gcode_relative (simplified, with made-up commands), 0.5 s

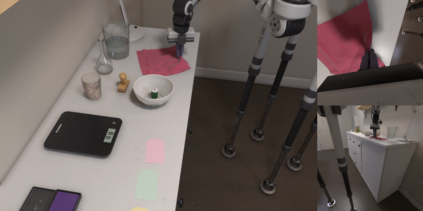R 539 -279 881, -1 -1 -100, -87 49 1, 3. Camera 1266 575 1575, -44 -60 -67, -82 57 2

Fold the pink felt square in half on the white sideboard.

G91 G1 X57.4 Y-22.9 Z36.8 A0.0 B0.0 C2.5 S4.5
